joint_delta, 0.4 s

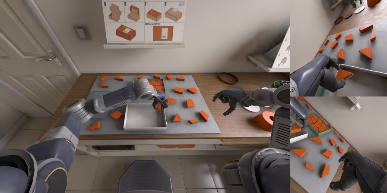R joints 86 53 -47 116 67 -102 -4, 384 -380 173, 0 0 -100, 99 17 0, 47, tips 15 4 125, 15 89 126, 6 44 74, -10 40 66, -22 39 60. L joints 13 64 -76 96 46 -73 30, 457 -84 86, 0 0 -100, -69 72 0, 20, tips 15 -21 124, 15 -68 125, 6 -45 63, -10 -42 56, -22 -41 51. Torso joints 572. Base. Head 0 50. Camera 110 -2 579, 64 0 -77, -1 -100 0

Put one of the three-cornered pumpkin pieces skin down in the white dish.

Rt500500500i500500500m500500500r500500500l500499500 L509465475489467530494485t501488498i501510497m500500500r500500500l501501501 B500500500
